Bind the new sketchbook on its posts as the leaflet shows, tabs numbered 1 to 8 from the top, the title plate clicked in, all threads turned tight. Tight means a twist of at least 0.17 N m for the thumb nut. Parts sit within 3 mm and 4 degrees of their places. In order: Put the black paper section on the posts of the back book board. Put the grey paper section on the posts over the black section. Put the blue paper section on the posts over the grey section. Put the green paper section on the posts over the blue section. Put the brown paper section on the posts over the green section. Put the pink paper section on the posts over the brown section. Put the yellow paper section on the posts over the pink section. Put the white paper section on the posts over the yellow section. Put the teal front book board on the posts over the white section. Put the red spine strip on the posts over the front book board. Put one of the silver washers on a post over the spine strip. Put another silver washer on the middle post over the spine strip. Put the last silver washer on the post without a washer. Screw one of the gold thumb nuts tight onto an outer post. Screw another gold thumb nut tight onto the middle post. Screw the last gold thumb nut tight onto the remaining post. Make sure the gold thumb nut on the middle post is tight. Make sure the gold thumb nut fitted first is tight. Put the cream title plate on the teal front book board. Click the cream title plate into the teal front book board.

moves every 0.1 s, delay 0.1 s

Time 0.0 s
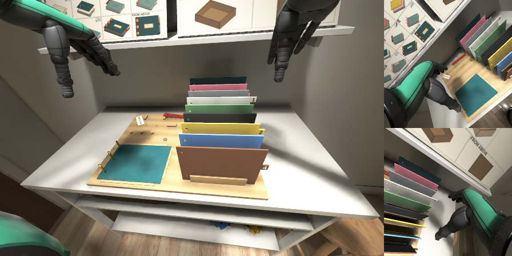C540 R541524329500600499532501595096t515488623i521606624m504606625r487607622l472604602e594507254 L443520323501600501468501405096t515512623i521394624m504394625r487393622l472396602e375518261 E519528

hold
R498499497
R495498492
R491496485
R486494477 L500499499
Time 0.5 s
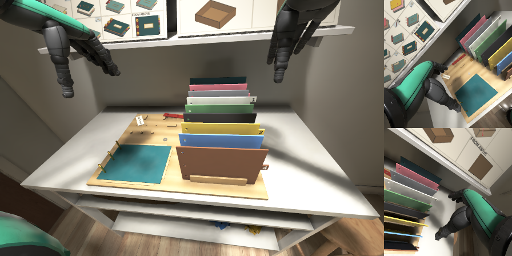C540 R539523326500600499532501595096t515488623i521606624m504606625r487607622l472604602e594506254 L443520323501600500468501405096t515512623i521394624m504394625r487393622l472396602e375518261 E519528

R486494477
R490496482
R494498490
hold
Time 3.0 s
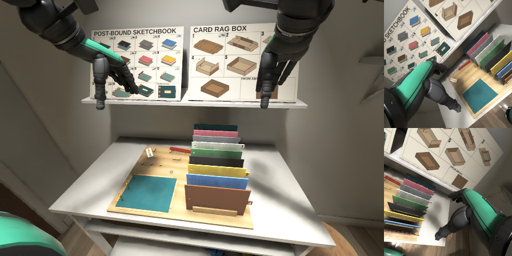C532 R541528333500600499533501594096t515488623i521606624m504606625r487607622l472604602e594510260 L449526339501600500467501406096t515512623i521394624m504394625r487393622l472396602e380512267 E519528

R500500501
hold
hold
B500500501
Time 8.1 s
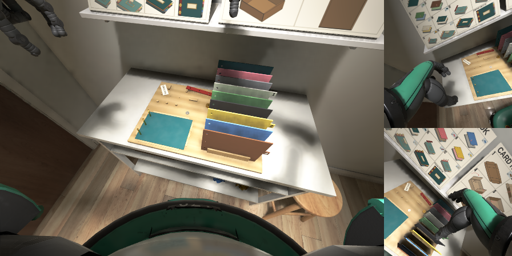C557 R518520343500600499502501600096t515488623i521606624m504606625r487607622l472604602e590504290 L424531327520598499497500400059t515491624i524418626m506415625r490460567l479461559e370516238 E501552

R532504490 L524543510498501481500t500489500i500512500m500512500e509579520
R532504489 L523543510498501481500t500491500i500513500m500512500
R533504488 L524543509499501482500t500491500i500506500m500512500
R534504488 L524542509499501482500t500490500i500506500m500505500
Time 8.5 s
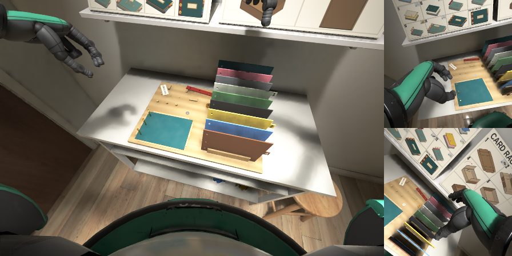C557 R534523337500600499502501600096t515488623i521606624m504606625r487607622l472604602e604509280 L437552332549587495494498400027t515476625i524435626m506432626r490460567l479461559e374553246 E501552

R534504489 L524543509498502482500t500496500m500505500
R533504489 L525543510498502482500t500496500
R532504490 L526541510499501482500t500493498i499505498m500505498r500499499
R533504489 L530538509499501482500t500499500i500500499m500501500
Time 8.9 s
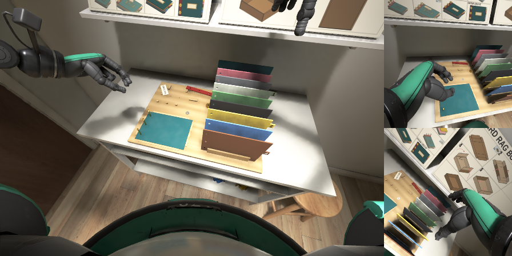C557 R548525333500600499502501600096t515488623i521606624m504606625r487607622l472604602e613513270 L448570336570571492491498400015t515469624i524439625m506438625r490460566l479461559e382569243 E501552

R533504489 L534534507498501481500t500500501i500499500
R533503489 L539529505498501481500t500502501
R532504489 L543524504499501482500
R526503491 L547520503499501482500
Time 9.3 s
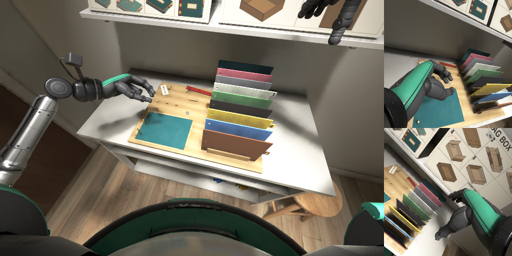C557 R561526328500600499502501600096t515488623i521606624m504606625r487607622l472604602e620518258 L465582339586549489488498401016t515469625i524438625m506437625r490459566l479461559e394583243 E501552

R518502494 L549519503499501482500
R509501497 L549518503498501483500
L549518502498501483500
L548518502499501483500
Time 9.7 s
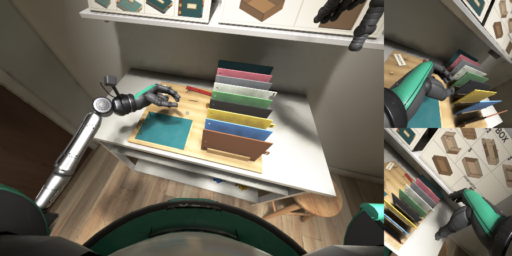C557 R566527327500600499502501600096t515488623i521606624m504606625r487607622l472604602e622519253 L486589340596525486486499401016t515469625i524438625m506437625r490459566l479461559e409593244 E501552

L547518502499501483500
L542513500499500488500
L534507498499500494500
L524503497500500498500
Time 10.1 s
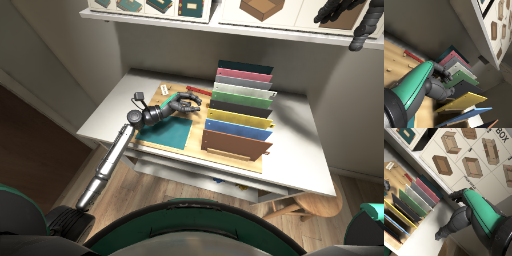C557 R566527327500600499502501600096t515488623i521606624m504606625r487607622l472604602e622519253 L504595340599508485485501401016t515469625i524438625m506437625r490459566l479461559e424599244 E501552

L517501497
L509501498
L503500500
hold
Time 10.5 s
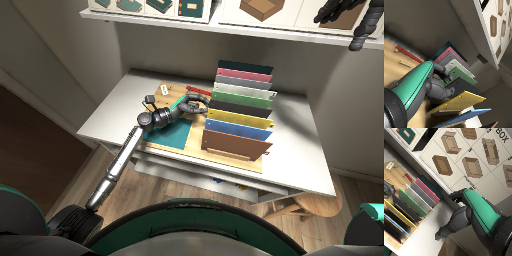C557 R566527327500600499502501600096t515488623i521606624m504606625r487607622l472604602e622519253 L509595340599507485485501401016t515469625i524438625m506437625r490459566l479461559e427600244 E501552

hold
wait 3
L500503500
L501506501499499500500
L504507501
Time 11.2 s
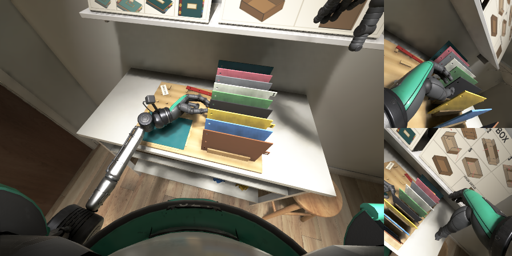C557 R566527327500600499502501600096t515488623i521606624m504606625r487607622l472604602e622519253 L509596340599507485485500401016t515469625i524438625m506437625r490459566l479461559e428600244 E501552

L508506500
L509503499
L507501499
L504499499
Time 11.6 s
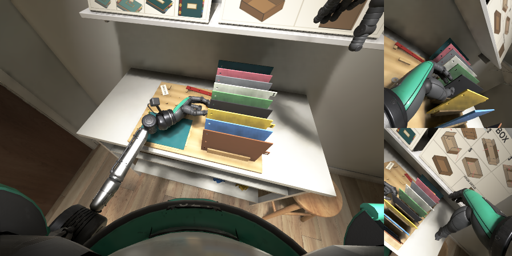C557 R566527327500600499502501600096t515488623i521606624m504606625r487607622l472604602e622519253 L512598340599507485485500401016t515469625i524438625m506437625r490459566l479461559e429600244 E501552

hold
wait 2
Lt500494500i500505500m500505500
hold
Lt500494500i500505500m500506500
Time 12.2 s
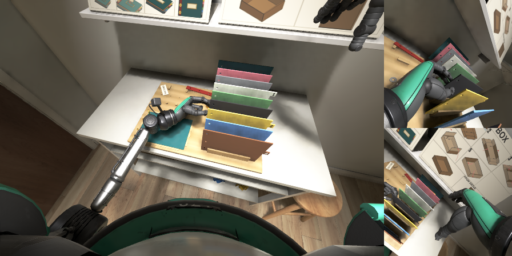C557 R566527327500600499502501600096t515488623i521606624m504606625r487607622l472604602e622519253 L513598339599507486486500401011t515466625i524440625m506440626r490459566l479461559e430600244 E501552

Lt500494500i500505500m500506500
Lt500495500i500505500m500506500
Lt500495500i500506500m500503500
L499497500t501488496i499505498m500505497
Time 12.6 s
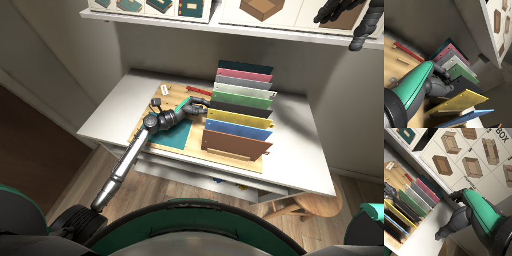C557 R566527327500600499502501600096t515488623i521606624m504606625r487607622l472604602e622519253 L513598339599507486486500401001t515461625i524446626m506445627r490459566l479461559e430600244 E501552

L498490501t504468484i496514493m499515491r500500498l500500498
L494481502t507453468i494522487m498523484r500500497
L490472503t508451464i494525485m497525483l501500497
L478474505i494527485m496526483r500500497
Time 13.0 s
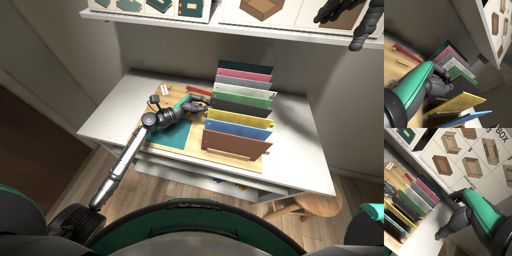C557 R566527327500600499502501600096t515488623i521606624m504606625r487607622l472604602e622519253 L511593340599507486486500401000t515458624i523446625m507446625r490459563l479461558e427599246 E501552

L462483509r500500497l501499498
L451492512l500500498
L446495514r500500497l500500498
L445497514
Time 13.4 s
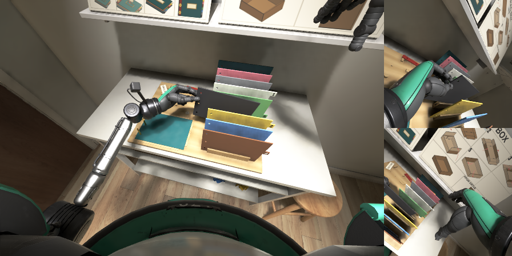C557 R566527327500600499502501600096t515488623i521606624m504606625r487607622l472604602e622519253 L494586344599507486486500401000t515458624i523446626m506446625r491460560l479460555e418597247 E501552

L446498514r499499497l500499498
L446499514
L446500514
L450500512497501500500r500499498l500499498
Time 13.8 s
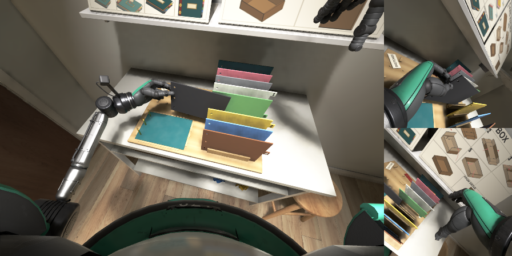C557 R566527327500600499502501600096t515488623i521606624m504606625r487607622l472604602e622519253 L471585350599507486486500401000t515458624i523446626m506446625r490459558l479459552e412593250 E501552

L457501509493501501500
L469502505488500503500
L482503500484500504500
L491503497482500505500
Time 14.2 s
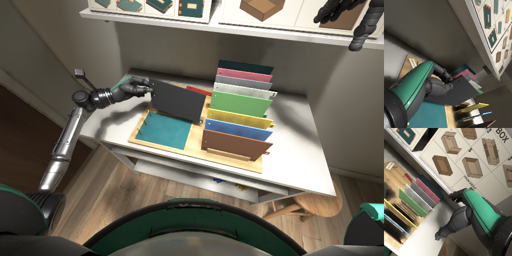C557 R566527327500600499502501600096t515488623i521606624m504606625r487607622l472604602e622519253 L455586353599508485486488402000t515457624i523446626m506446625r490458556l478458551e404588252 E501552

L494503497481500505500
L494503497481500505500
L493504497481500505500
L493505497481500505500
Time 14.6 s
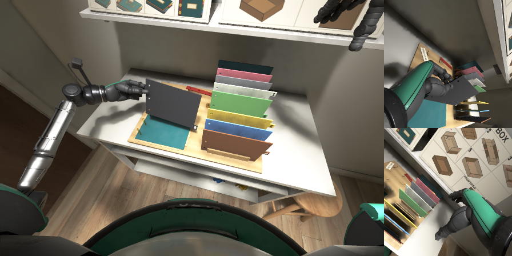C557 R566527327500600499502501600096t515488623i521606624m504606625r487607622l472604602e622519253 L452587352598510482487460409000t515457624i523446626m506446625r490458556l478458551e397583253 E501552

L493507497481500505500
L493508497481500505500
L493509497481500505500
L493510497481500504500
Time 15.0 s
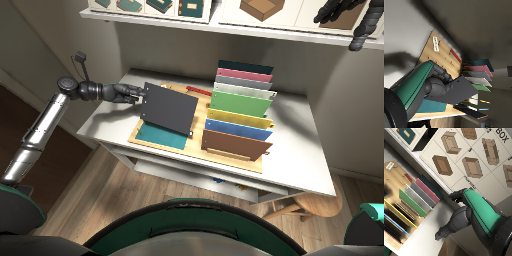C557 R566527327500600499502501600096t515488623i521606624m504606625r487607622l472604602e622519253 L449590350597511480491436424000t515457624i523446626m506446625r490458556l478458551e393578257 E501552

L493511497481500504500
L493511497482501505500
L494512497482501505500
L494514497481500505500
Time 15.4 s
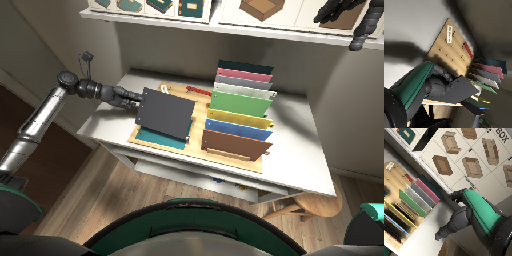C557 R566527327500600499502501600096t515488623i521606624m504606625r487607622l472604602e622519253 L446595349596511476496417444000t515457624i523446626m506446625r490458556l478458551e392574261 E501552

L495515498481500505500
L495516498481500505500t509453466i494528484m498526482r500499500
L496517498481501505500
L497517498482501505500
